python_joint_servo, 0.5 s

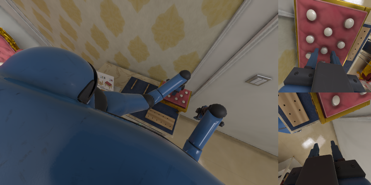R joints -1 5 116 -1 -109 -88, 494 -230 246, 20 -1 -98, 98 -3 20, 42. L joints -22 33 69 1 -102 -60, 599 -4 223, 0 0 -100, -99 -14 0, 42. Torso joints 830. Base. Camera 97 14 941, 39 29 -87, 57 -82 -2
right.servo_j([-0.010, 0.084, 2.027, -0.023, -1.899, -1.537])
right.gripper.move(0.042)
left.servo_j([-0.378, 0.584, 1.213, 0.013, -1.784, -1.051])
left.gripper.move(0.042)
torso.move(0.830)
base.move(0.000, 0.000, 0.000)

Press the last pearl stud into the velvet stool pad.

right.servo_j([-0.011, 0.081, 2.027, -0.028, -1.893, -1.539])
left.servo_j([-0.283, 0.289, 1.762, 0.002, -1.946, -1.074])
left.gripper.move(0.056)
